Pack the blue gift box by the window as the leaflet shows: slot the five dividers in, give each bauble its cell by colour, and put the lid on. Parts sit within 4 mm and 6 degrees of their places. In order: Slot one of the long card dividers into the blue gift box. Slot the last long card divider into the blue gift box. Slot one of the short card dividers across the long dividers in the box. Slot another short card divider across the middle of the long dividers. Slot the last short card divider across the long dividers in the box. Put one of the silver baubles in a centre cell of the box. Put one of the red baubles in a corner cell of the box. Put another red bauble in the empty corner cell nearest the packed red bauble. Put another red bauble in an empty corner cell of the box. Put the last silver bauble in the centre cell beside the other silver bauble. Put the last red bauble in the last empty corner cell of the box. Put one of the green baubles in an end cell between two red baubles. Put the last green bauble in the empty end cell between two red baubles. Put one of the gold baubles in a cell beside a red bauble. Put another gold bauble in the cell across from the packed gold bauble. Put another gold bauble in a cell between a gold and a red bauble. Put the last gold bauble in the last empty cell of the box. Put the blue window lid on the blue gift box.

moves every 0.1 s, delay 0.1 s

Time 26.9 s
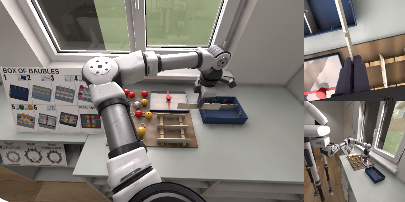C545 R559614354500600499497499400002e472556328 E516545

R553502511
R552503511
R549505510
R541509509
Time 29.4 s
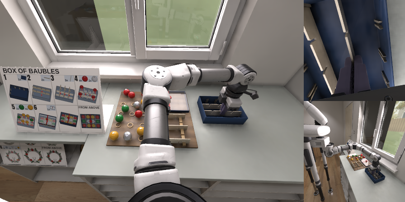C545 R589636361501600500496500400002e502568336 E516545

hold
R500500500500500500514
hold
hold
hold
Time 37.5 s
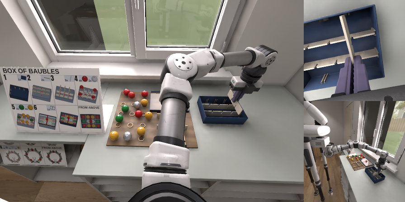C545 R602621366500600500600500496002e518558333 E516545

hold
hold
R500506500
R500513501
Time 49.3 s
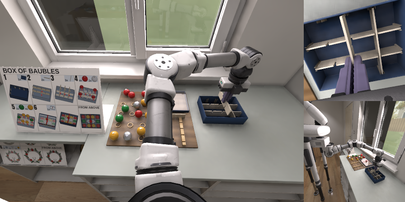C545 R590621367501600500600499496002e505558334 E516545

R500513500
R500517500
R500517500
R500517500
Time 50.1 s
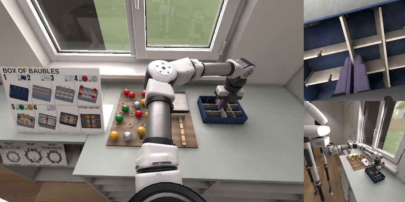C545 R589634367501600500600499496002e505564335 E516545

R500508500
hold
hold
R500501500500500500514
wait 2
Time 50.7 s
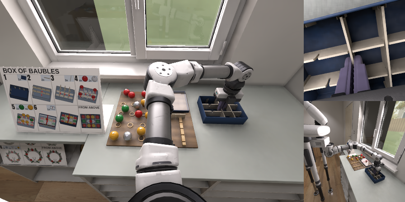C545 R590636367501600500600499496002e505565336 E516545

hold
hold
hold
R500498500
R500491500
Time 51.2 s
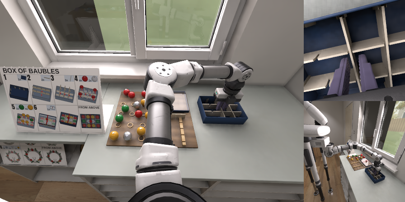C545 R590636367501600500600499496016e505565336 E516545

R499482500500501500512
R494474499500504500500
R489471498500509500500
R484476498500514501500
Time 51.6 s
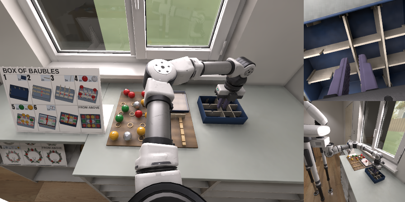C545 R588628366501600500600499491016e502560335 E516545

R482483497500517500500
R479488497500517500500
R478490496500517500500
R478492496500518500500
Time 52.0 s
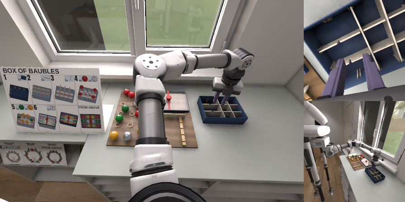C545 R579620365501600501594500467028e493557333 E516545

R477494496499518500500
R477496496499518501500
R477498496500518501500
R477498496500517500500
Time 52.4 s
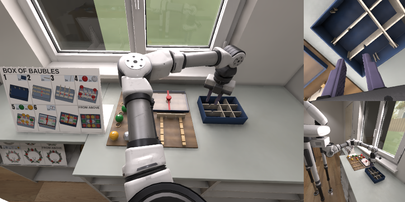C545 R571618364500600500584500446028e486556332 E516545

R476499496499517500500
R476499496499518500500
R476500496500518500500
R476500496500517500500
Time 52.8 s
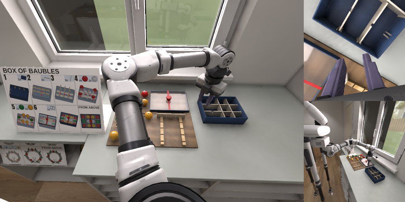C545 R559618362501600500564499423028e473557328 E516545

R476500496500517500500
R477500496500518501500
R477500497500518501500
R476501497500517500500
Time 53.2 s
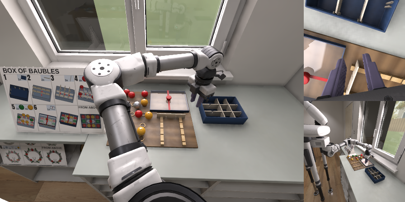C545 R549618360500600500541500409028e464558325 E516545

R476501496499517500500
R476501495499518500500
R476502495500518500500
R473503496500517500500e479509488
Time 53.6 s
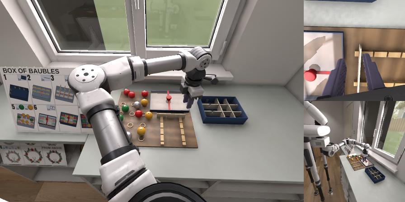C545 R538618358501600500515500401028e454560320 E516545

R471505496500515501500
R472509495500509501500
R475512495500504500500
R485513498
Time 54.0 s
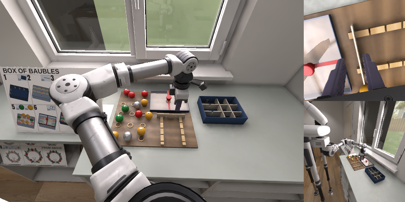C545 R526621356500600500497500400028e445564313 E516545

R495511500
R500506500
hold
hold
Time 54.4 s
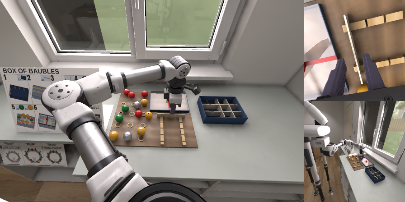C545 R524625356501600500496500400028e444565313 E516545

R500507500500500500496
R501515500
R501519500
R500520500499500500500
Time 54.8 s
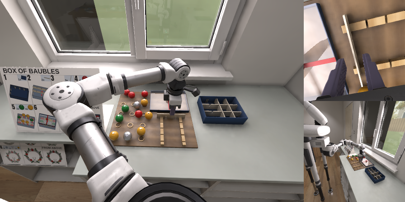C545 R524629356500600500496500400028e444568313 E516545

R500516500500500500496
R500511500
R500505499500500500496
hold
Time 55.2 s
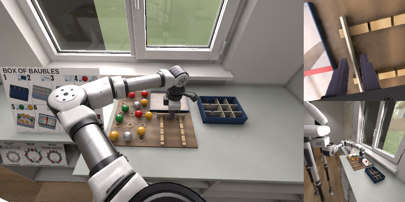C545 R524635356500600500497500400016e444570314 E516545

R500500500500500500496
hold
R500500500500500500497
hold
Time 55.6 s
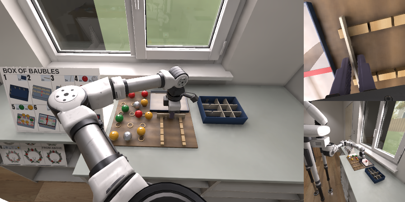C545 R524635356500600500497500400008e444570314 E516545

R500500500500500500497
hold
R500500500500500500497
hold
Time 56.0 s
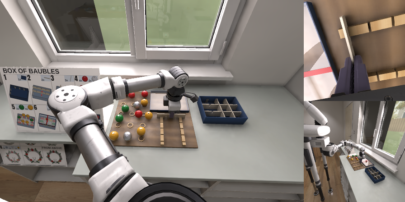C545 R524635356500600500497500400002e444570314 E516545

hold
R500491500500500500506
R501481500
R504472501500497500500
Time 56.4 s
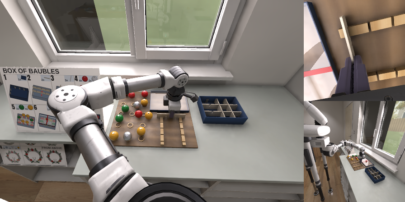C545 R524633356500600500497500400002e444568313 E516545

R508469502500494500500
R512473503500490500500
R514480503500485500500
R515486504500482500500
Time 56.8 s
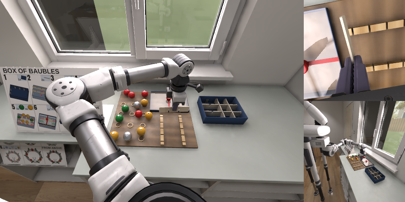C545 R528621357500600500508500400002e448562316 E516545

R516489504500482500500
R518491504500482500500
R518493503500482500500
R518495504500482500500
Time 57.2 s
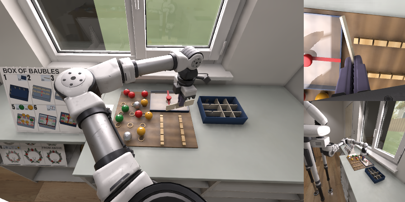C545 R535616358500600500535500406002e455558319 E516545

R519496504500483499500
R520497504500483499500
R519497504501482500500
R519498505501482500500
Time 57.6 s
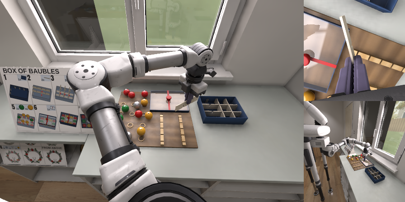C545 R544615360501600499559499419002e462555323 E516545

R520499504500482500500
R520500504500482500500
R519500504500482500500
R519500505500482500500
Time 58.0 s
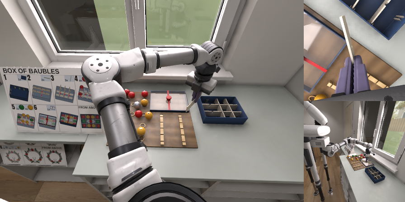C545 R551614362500600500576500436002e468554325 E516545

R520500504500483500500
R520501504501483500500
R519501505501482500500
R519501504500482499500
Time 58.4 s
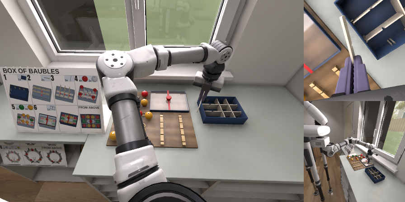C545 R561614364500600500592500461002e478552329 E516545

R520502504500482499500
R521502505500483500500
R522504505500484500500
R524508505501488500500
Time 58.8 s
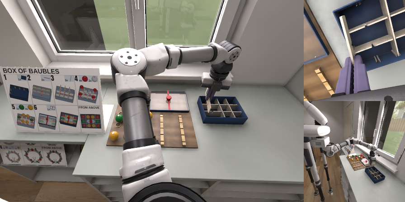C545 R568615366501600500599499484002e485552330 E516545

R524512505501494500500
R515513503
R505511501
R500506500
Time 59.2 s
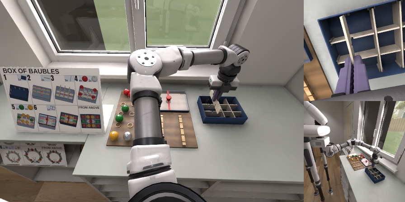C545 R577619367500600500600500496002e494554333 E516545

hold
hold
hold
R499506500499499500500
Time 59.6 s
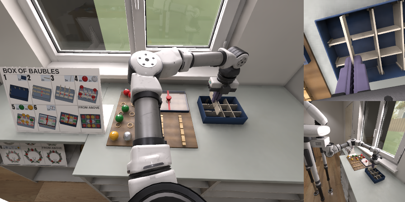C545 R577621367500600500600500495002e494555333 E516545

R499513500
R500517500
R500517499
R500517499
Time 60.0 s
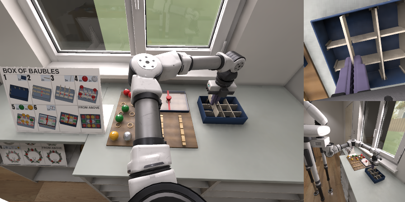C545 R577627367500600499600500496002e494558334 E516545

R500517500
R500516500
R500514500
R500510500
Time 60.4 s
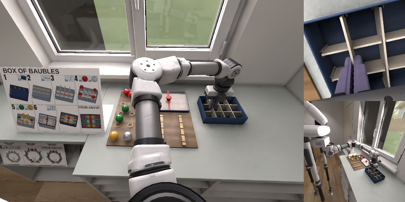C545 R577634367500600499600500496002e494562334 E516545

R500507500
R500504500
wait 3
R500500500500500500514
hold
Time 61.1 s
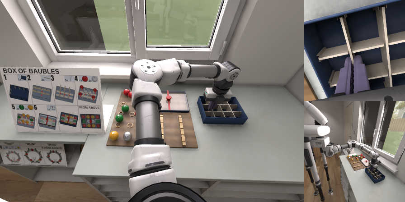C545 R577636367500600500600500496002e494562335 E516545

hold
hold
R500499500
R500491500
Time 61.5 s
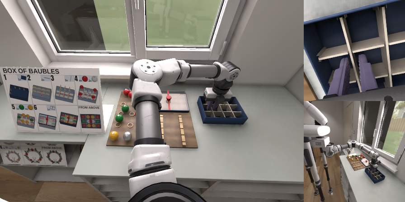C545 R577636367500600500600500496016e494562335 E516545

R498482500500500500504
R491471497
R481465493
R469469488
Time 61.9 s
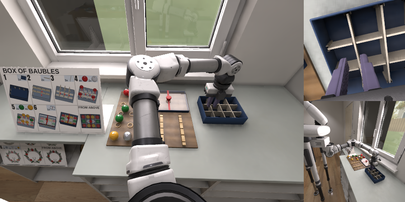C545 R573625366500600500600500496020e489556332 E516545

R459478484
R454487482
R452493482e452496481
R451497481e450511482
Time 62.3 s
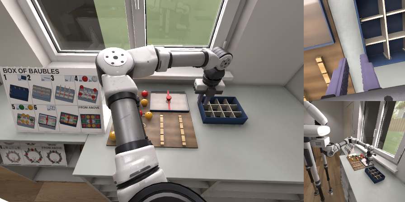C545 R557618360500600500600500496020e475551327 E516545

R450500481e451513479
R451500481e454506474
R451500481
R451500481
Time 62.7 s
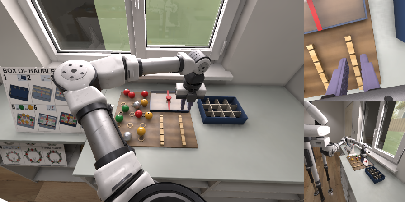C545 R533618350500600500600500496020e450554314 E516545

R451501481
R451501482
R451500482
R451500481
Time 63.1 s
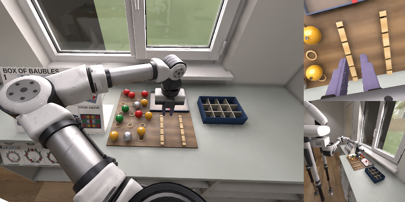C545 R514618343500600500600500496020e437554301 E516545

R451500481
R451501481
R451501481
R452502482e481511452
